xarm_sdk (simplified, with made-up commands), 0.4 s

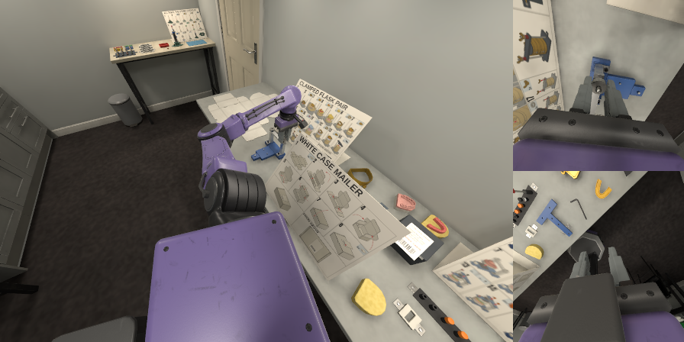R 401 -402 352, 1 0 -100, -29 -96 0, 35. L 352 651 123, 0 0 -100, -97 -26 0, 24. Base. Head 76 52. Camera 69 73 673, 15 60 -79, 97 -25 0
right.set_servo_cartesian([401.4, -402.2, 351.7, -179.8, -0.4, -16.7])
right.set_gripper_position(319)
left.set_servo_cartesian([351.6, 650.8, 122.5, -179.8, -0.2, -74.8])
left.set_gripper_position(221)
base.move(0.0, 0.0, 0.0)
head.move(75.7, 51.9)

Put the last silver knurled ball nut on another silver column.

right.set_servo_cartesian([401.3, -402.3, 351.7, -179.8, -0.4, -16.7])
left.set_servo_cartesian([351.7, 651.2, 116.4, -179.7, -0.1, -74.8])
left.set_gripper_position(2)
